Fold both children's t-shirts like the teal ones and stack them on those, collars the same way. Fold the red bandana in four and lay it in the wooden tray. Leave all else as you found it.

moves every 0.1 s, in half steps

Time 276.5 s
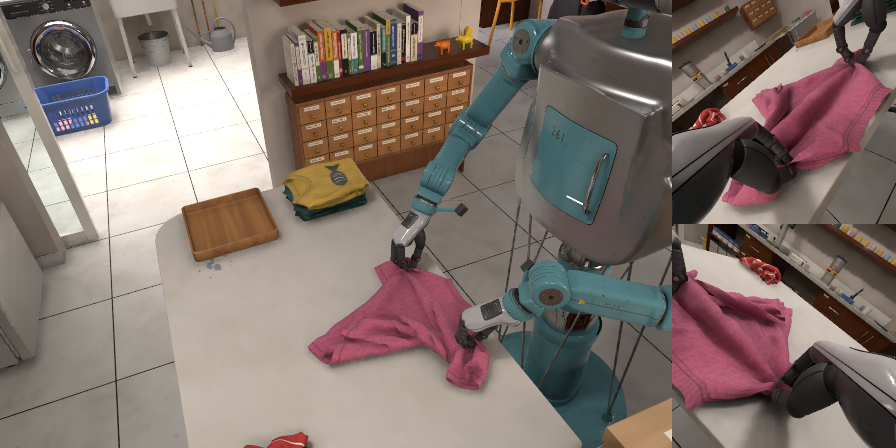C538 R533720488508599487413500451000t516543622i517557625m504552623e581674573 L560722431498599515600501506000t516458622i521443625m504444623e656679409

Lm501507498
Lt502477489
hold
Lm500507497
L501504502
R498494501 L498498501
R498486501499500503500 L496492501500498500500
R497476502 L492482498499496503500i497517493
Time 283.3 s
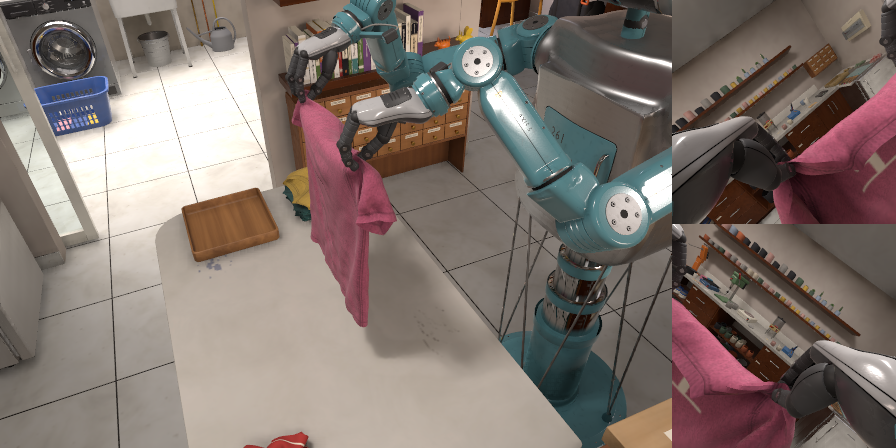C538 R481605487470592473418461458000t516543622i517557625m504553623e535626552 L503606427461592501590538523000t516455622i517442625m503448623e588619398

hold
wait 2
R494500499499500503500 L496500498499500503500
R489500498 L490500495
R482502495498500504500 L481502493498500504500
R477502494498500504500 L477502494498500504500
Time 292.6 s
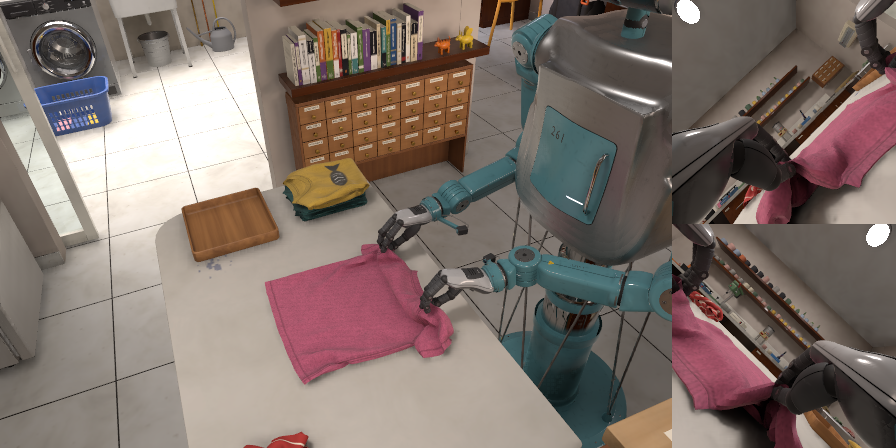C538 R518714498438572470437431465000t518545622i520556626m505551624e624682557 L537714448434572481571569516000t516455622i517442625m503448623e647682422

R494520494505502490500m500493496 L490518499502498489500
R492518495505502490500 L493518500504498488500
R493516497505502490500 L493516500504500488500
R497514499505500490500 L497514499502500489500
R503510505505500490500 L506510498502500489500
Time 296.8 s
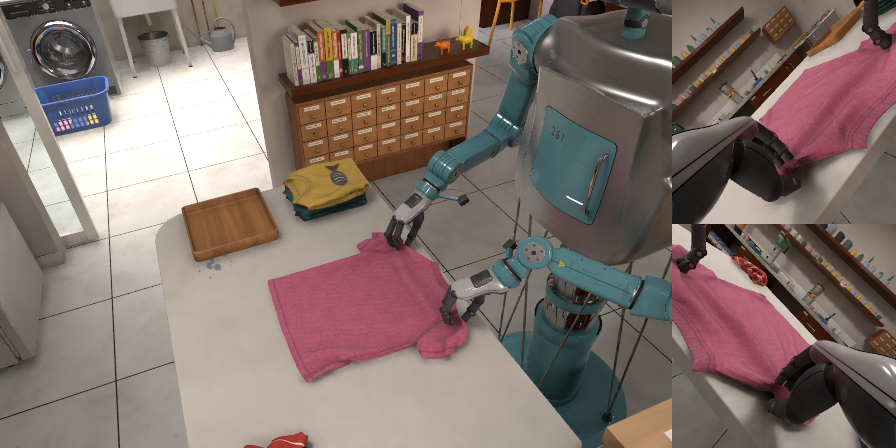C538 R530720511483598490417480448020t515529624i521564625m504565625e610677579 L554720446481598497597520516020t515471624i521436625m504436625e648679410

R504498507505494490500t500498500i500502500m500501500 L509498499502504489500t500502500i500498500m500498500
R506500506505496490500t500493500i500507500m500506500e476490518 L507498500502506489500t500506500i500494500m500494500
R505500504503496491500t500499500i500501500m500501500e478492514 L507500500503506491500t500502500i500498500m500498500
R503500505503496493500t500494500i500505500m500506500 L506500498503504493500t500505500i500495500m500495500
R502500503501496494500t500496500 L503500498501502494500t500504500
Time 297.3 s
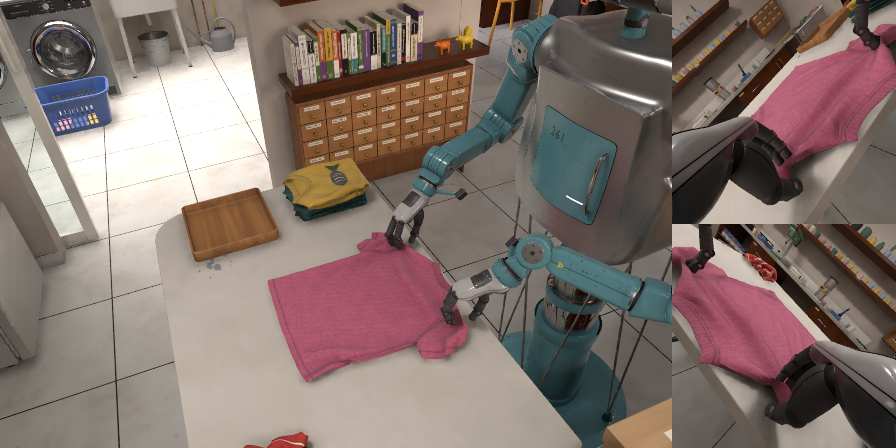C538 R531720513491599493418489444030t515524625i521570625m504570625e604675583 L556720446489599500599511512031t515476624i521430625m504430625e647678408

L502500499m500497500
R500500500
Ri500501500
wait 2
R506500506502500499500t500498500i500502500m500502500 L508500502501502497500t500502500i500498500m500498500
R513500508502498496500 L517500503502504496500
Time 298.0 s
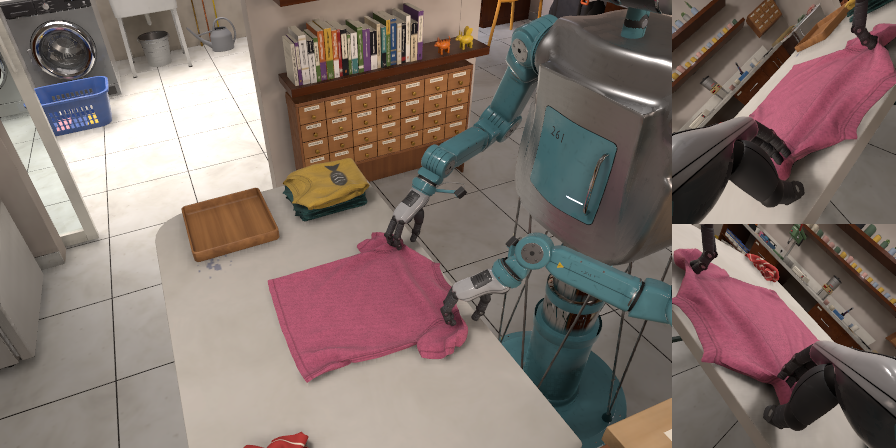C538 R532720513493600493419491443038t515520625i521574625m504574625e604675584 L557720446491600500599509511038t515480624i521427625m504427625e647678407

R519498511503496493500 L522498505504504495500i500498500
R521494515503496493500 L524494504503504493500
R516480513502496496500 L520482501501504494500e502492482
R511466510501496497500 L514466500501506497500
R504454507502494499500 L508454497500506500500
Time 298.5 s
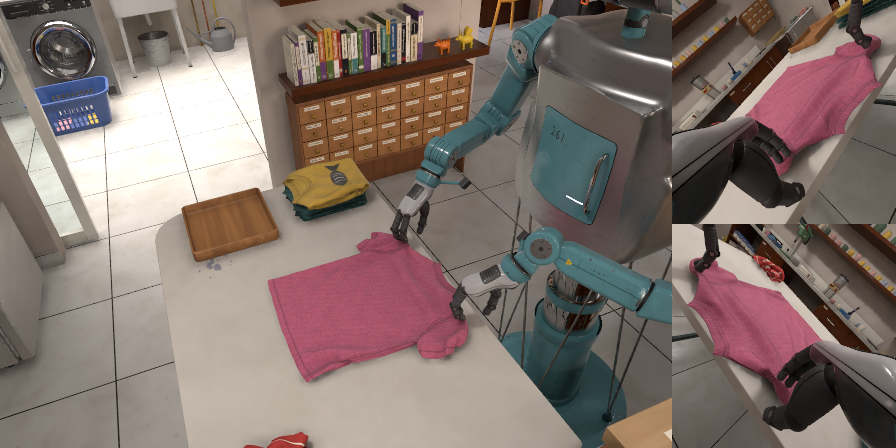C538 R536716516497600495420495440041t515519625i521575625m504575625e604672589 L563716447495600502600505507041t515481624i521425625m504425625e648676404

R500450507500494500500 L503450493500506500500
R494450506500494500500 L499450491500506500500
R490454507500492500500 L496452491499508498500
R484456505500490500500 L491456487499510498500
R482458505500490500500 L489458483500510500500
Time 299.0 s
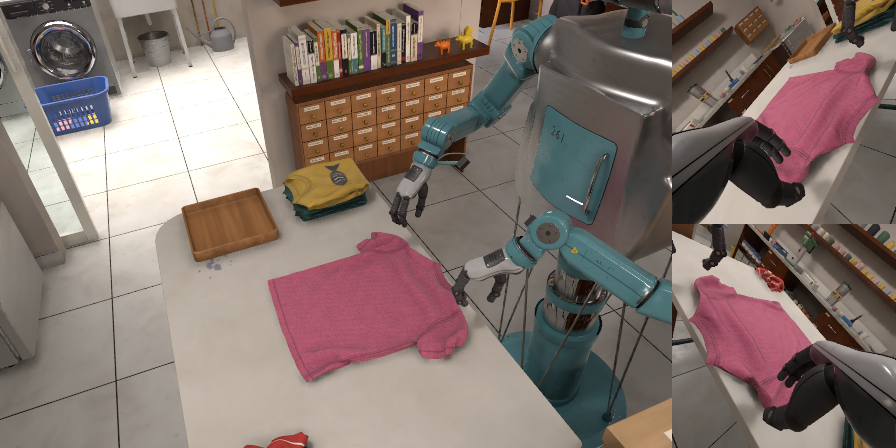C538 R535704518497600495425495434041t515519625i521575625m504575625e597668593 L562704444495600502600505500041t515481624i521425625m504425625e645673399

R476458504502488499500 L485460481500512500500
R473460503502486499500 L482460480500514500500
R469464504500486500500 L479464478499514498500
R467468505500486500500 L476468475499514498500
R467474505500488500500 L476474475500512500500
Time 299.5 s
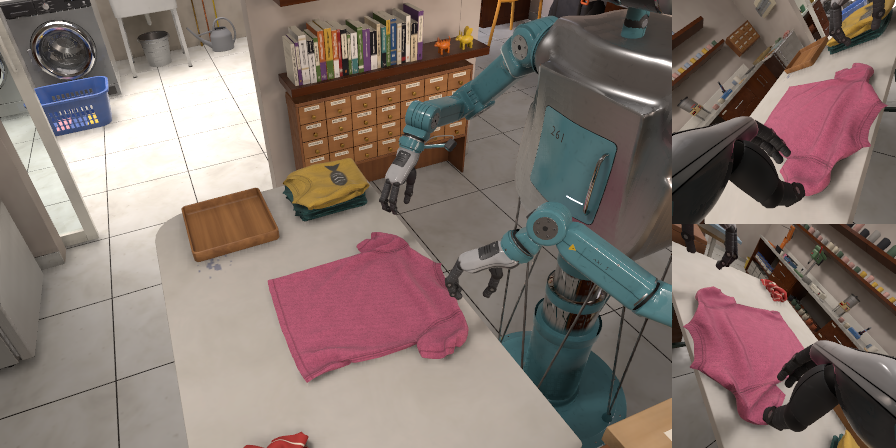C538 R527694519498600496433496426041t515519625i521575625m504575625e586662596 L557694439496600502599504488041t515481624i521425625m504425625e639668392

R471478502500490500500 L480480480500510500500
R475484502500492500500 L483484485500508500500
R481490500500492500500 L485490488500508500500
hold
L498498497
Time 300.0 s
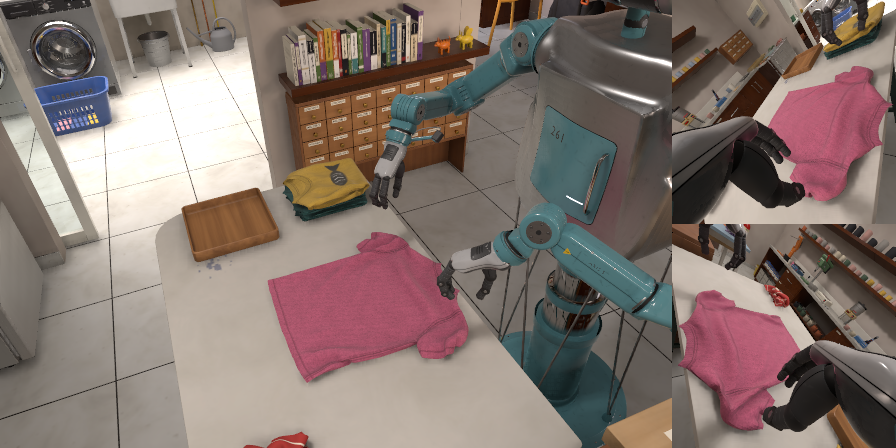C538 R522690519499600496439496421041t515519625i521575625m504575625e580659596 L553690435496600502598504481041t515481624i521425625m504425625e636665389

R500500500
hold
hold
B503498500
B513494499
B527487499
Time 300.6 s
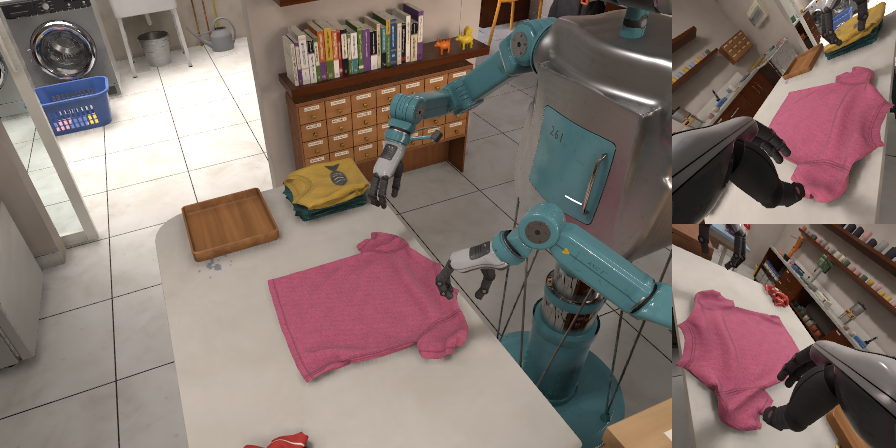C538 R520690519498600496439496421041t515519625i521575625m504575625e578659596 L552690435496600502598505481041t515481624i521425625m504425625e633665389

B539481498
B547476498
B551475498
B550475498
B544478497
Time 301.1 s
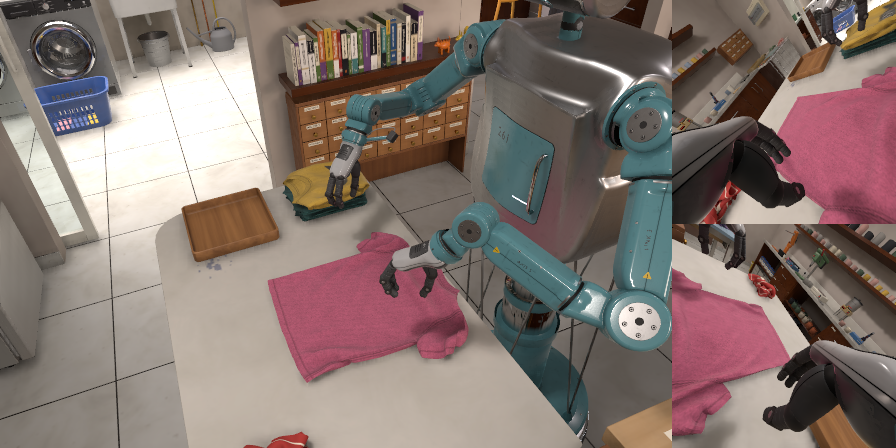C538 R492690523498600496438496422041t515519625i521575625m504575625e550660599 L523690438496600502598504480041t515481624i521425625m504425625e605665391

B534483498
B522489499
hold
hold
hold
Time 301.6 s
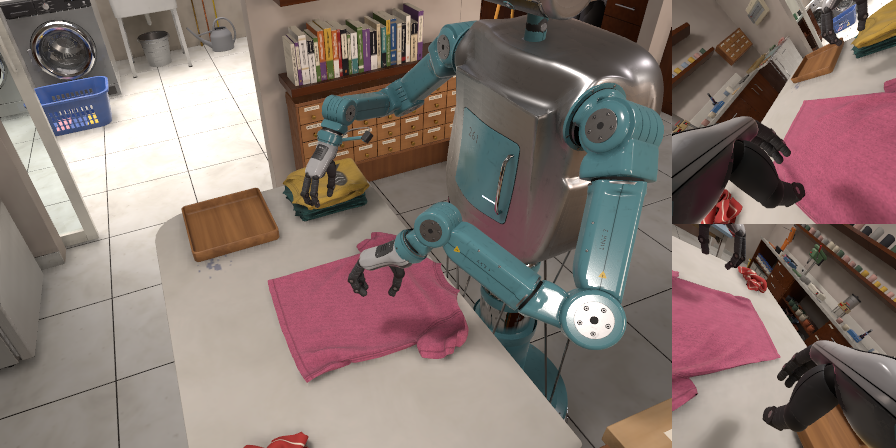C538 R480690524499600496438496422041t515519625i521575625m504575625e539659600 L511690440496600502598504480041t515481624i521425625m504425625e593665393

hold
hold
hold
hold
hold
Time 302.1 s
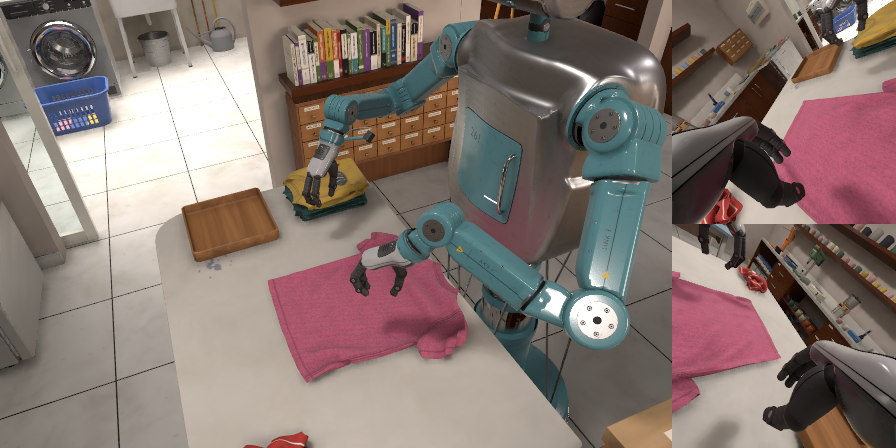C538 R481690524498600496438496422041t515519625i521575625m504575625e540659600 L511690440496600502598504480041t515481624i521425625m504425625e593665393

R500512500e495500508 L500512500e501514504
R500528500e490508514 L500528500e500536507
R500544500e487518516 L500544500e500552507
R497552499e488524515 L500554500e502556506
R499554498e489526512 L500554500e502556506
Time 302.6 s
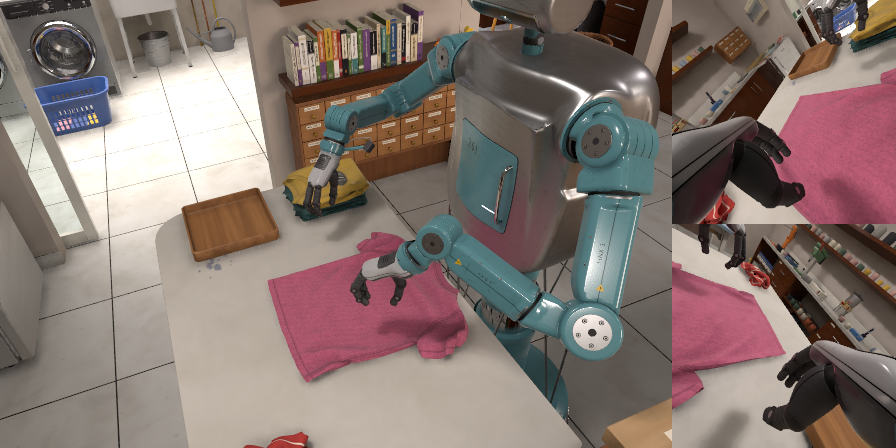C538 R480699524499600496438496422041t515519625i521575625m504575625e537663603 L511699440496600502598504480041t515481624i521425625m504425625e593674394

R500548500500500500500e489526512 L500548500500500500500e499554506
R500542500e487524513 L500542500e496552505
R500528500e485518514 L500530500e492550503
Re487504513 Le493532504
L500500500
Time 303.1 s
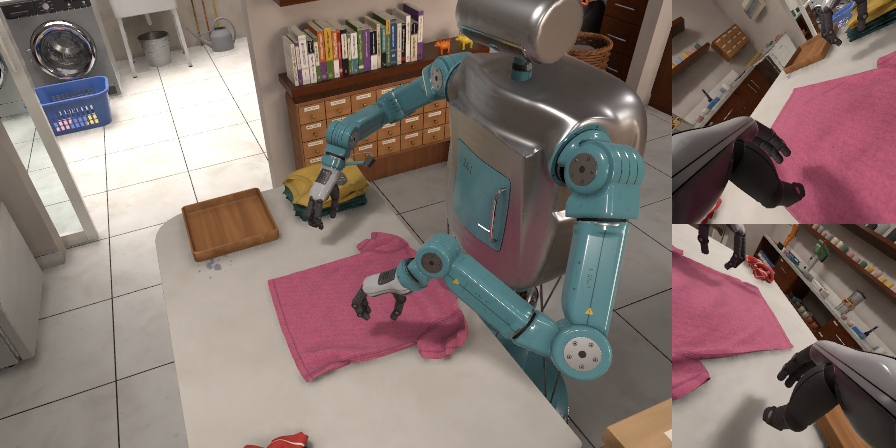C538 R480708524499600496438496422041t515519625i521575625m504575625e534668606 L511708440497600502598504480041t515481624i521425625m504425625e593687395

hold
hold
hold
hold
R494500494500496500500 L503498508500504500500t501502500i500498500m500498500
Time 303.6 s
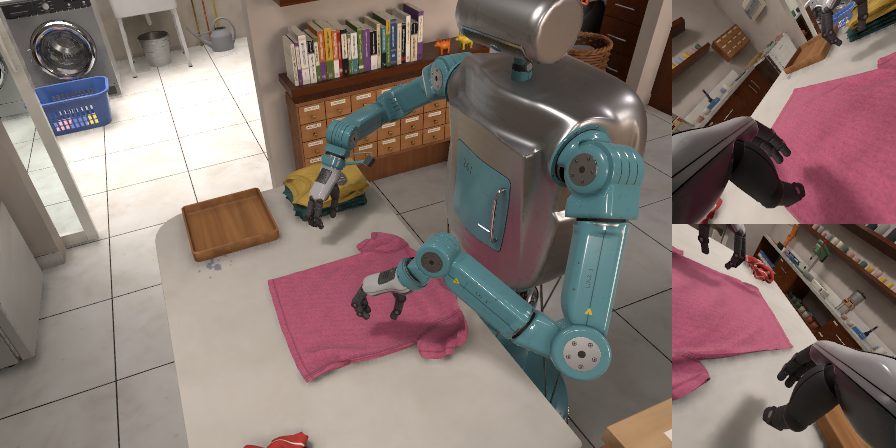C538 R480708524499600496438496422041t515519625i521575625m504575625e534667607 L511708440496600502598504480041t515481624i521425625m504425625e592686395

R490498488501492502500 L507496514500508500500
R482496480501488502500 L510494522499510498500
R478496474502486503500 L511492528499514498500t500501500
R472496468501482504500 L512488537499518498500
R469496463501478504500 L513488546499520498500
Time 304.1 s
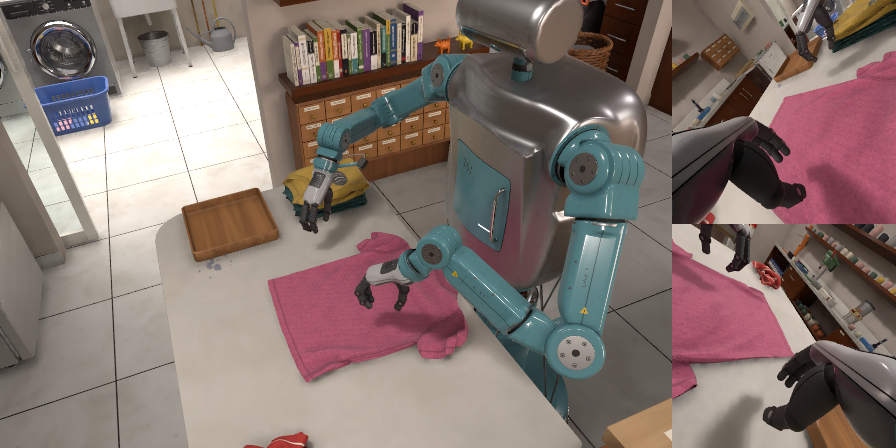C538 R476707519497600497447496415041t515519625i521575625m504575625e528670601 L514706446498600502595503469044t515483624i521423625m504423625e590686396

R467496460502474503500 L516488554499524498500
R464496456502472503500 L518488560499526498500
R465496454502472506500 L515488564497526499500
R465496454502472506500 L513490568499526498500
R466496455501472504500 L509492568499528498500
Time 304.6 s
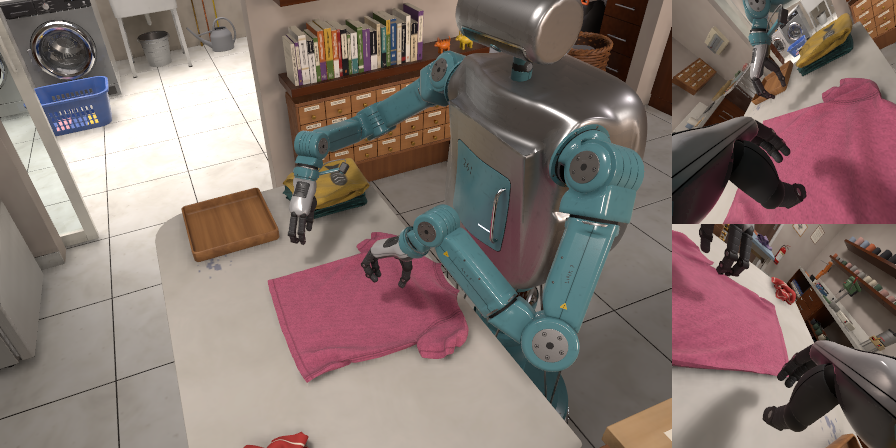C538 R467706507493600497470496405041t515519625i521575625m504575625e517672588 L518703462499600500586501448045t515483624i521423625m504423625e582687402

R468498459501474504500 L507494569499526498500
R470498462501476504500 L504496569500524500500
R474500464501476504500 L503498570500524500500
R475500466501476504500 L498500573500524500500
R478502467500476507500 L495502577500524500500
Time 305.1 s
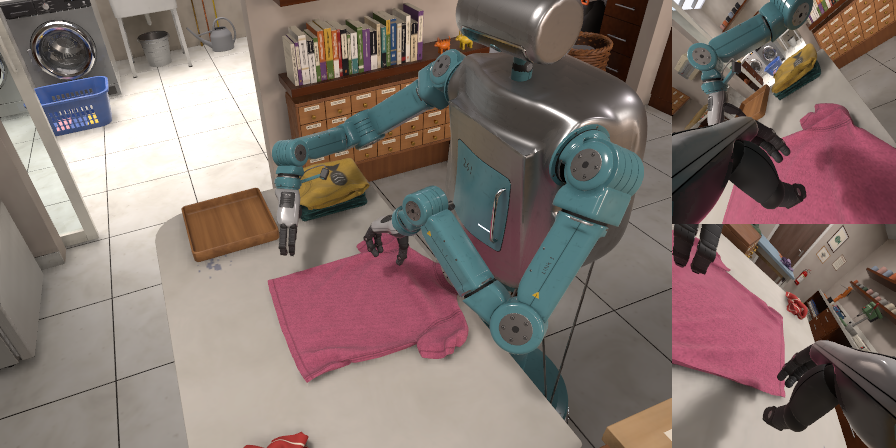C538 R459706497491600496493496400041t515519625i521575625m504575625e508671575 L518702481500600499572500430045t515483624i521423625m504423625e572688412

R479504468502476506500 L493504581502524499500
R482506469501478504500 L491506585502524499500
R481506472501478504500 L489508586500522500500
R483508473501480504500 L488510584501520502500
R485510477503482505500 L487512578501520502500
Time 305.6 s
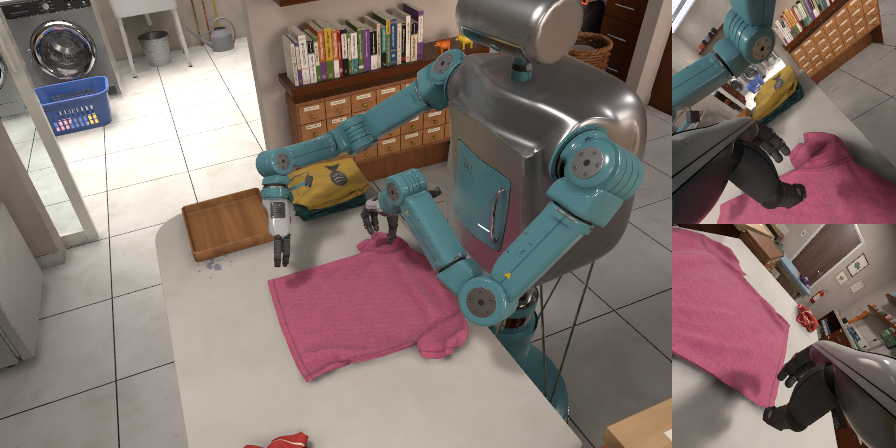C538 R454707489487599495513496401041t515519625i521575625m504575625e503669564 L515704503500600499556499417045t515483624i521423625m504423625e561686427

R487510477502482503500 L484514570501518502500e461474535
R488510482501486502500 L484516560501514502500e455466520
R490512485501488502500 L486518548502512499500e463466512
R495516489501492502500 L488522536502510499500e472472509
R495516492501494502500 L491524527e479478504
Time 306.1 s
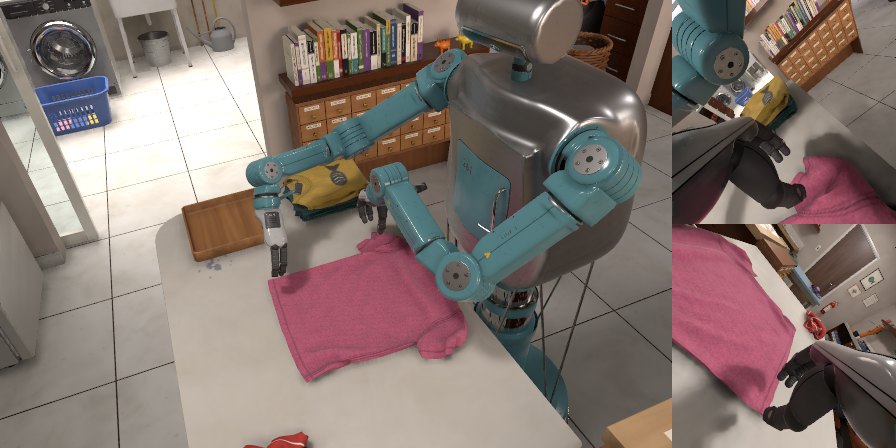C538 R451710484486599494526498403041t515519625i521575625m504575625e501667557 L511709518500600499544499410045t515483624i521423625m504423625e552678433

R496518493 L493526519501504502500e485486503
R495516496500496500500 L493524514501504502500e491490504
R498514497 L495520510e492492503
R499508498 L498512508e493492500
L499506503
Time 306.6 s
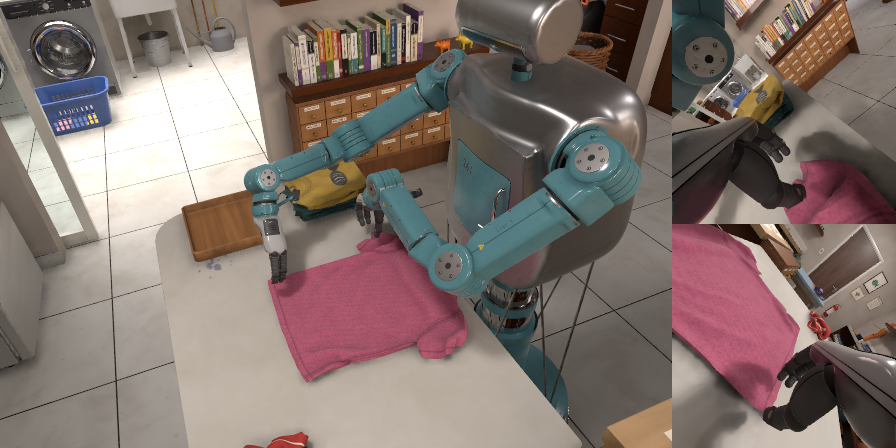C538 R450714483486599494528498404041t515519625i521575625m504575625e501667554 L510714521499600500542500409045t515483624i521423625m504423625e549675434

R500502500
hold
L500500500
hold
R501506502 L501508502e497496499
R504520502502498499500 L505520504499502498500e493492497
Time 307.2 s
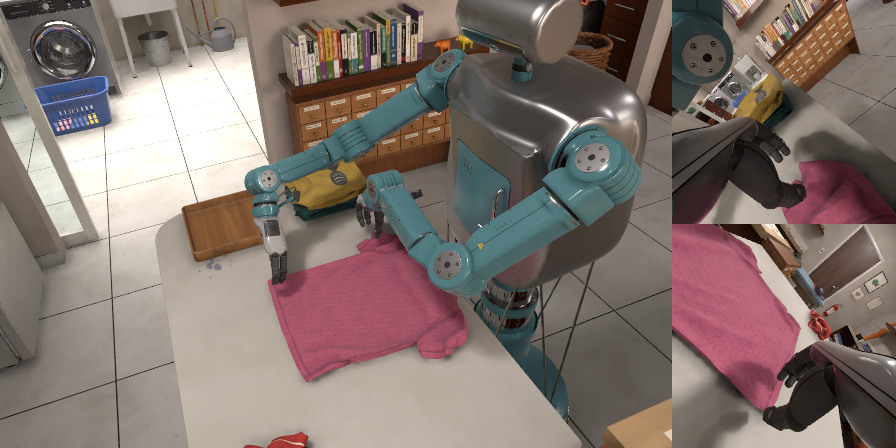C538 R450715483486599494528499404041t515519625i521575625m504575625e501668554 L510715522499600500542500409045t515483624i521423625m504423625e548675434

R505530504502498496500 L508530505e491488494
R507532503502500496500 L508532505e491488494
R504524502503500498500 L506524501502500499500e494490494
R503514501502500499500 L503512501e498496497
Le499498498
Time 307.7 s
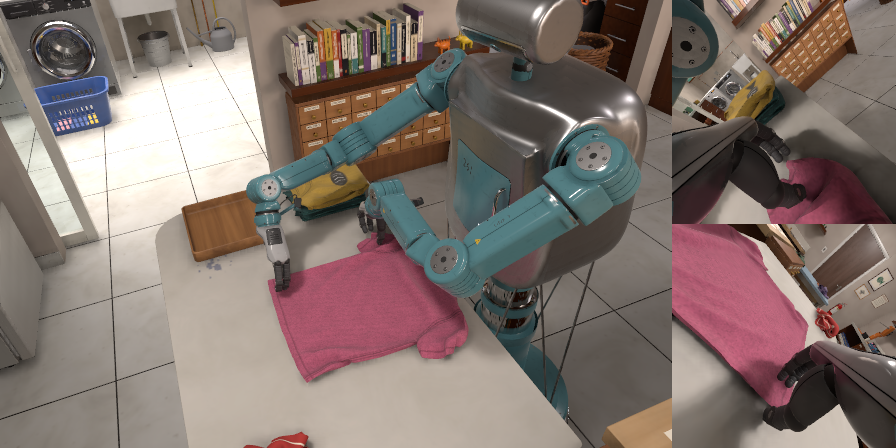C538 R452721484488599496529500404041t515519625i521575625m504575625e502669552 L511721522500600500541500409045t515483624i521423625m504423625e547672433

hold
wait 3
L500502500
R500502500 L500504500
R500504500 L500506500
R500506500 L500506500
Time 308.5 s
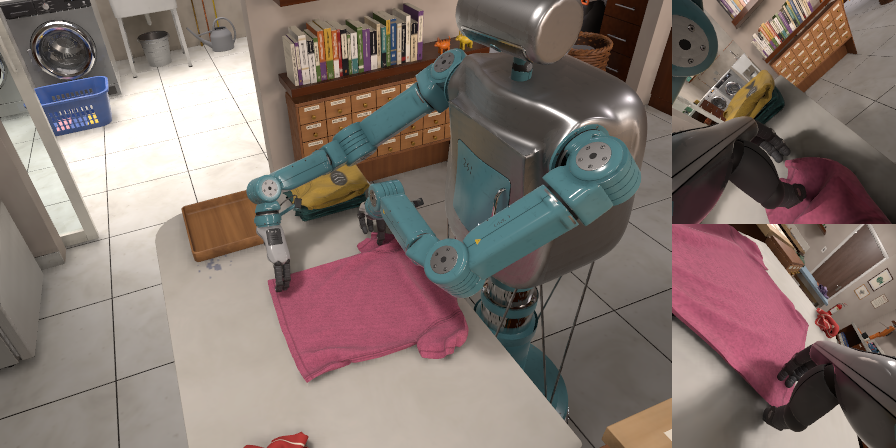C538 R452722484488599496529500404041t515519625i521575625m504575625e502669552 L511722522500600500541500409045t515483624i521423625m504423625e547672433

R500506500 L500506500
R498506501 L500506500
R498506501 L500506500
R498506501
hold
Ri500501500
hold
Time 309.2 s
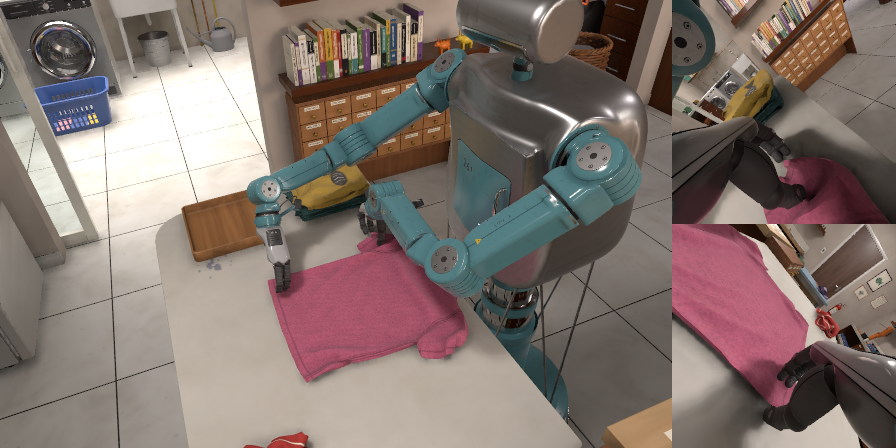C538 R452722484489599495529499404041t515519625i521575625m504575625e502669552 L512722522500600500541500409045t515483624i521423625m504423625e547672433

Rt501501500i499500500m500499500 Lt500497500i500503500m500503500
R499506498 L501506497t501495500m500502500
Rt500503500i500498500m500497500 Lt500498500i500502500m500502500
R499506498t500504499i500499500m500499499 L502506496t501497500i500502500m500501500
R499506498t500509498i500496499m500497499 L502506496t501488498i500507499m500504499
R501506497t500502500i500497500m500497500 L501504494t501496500i500504500m500504500
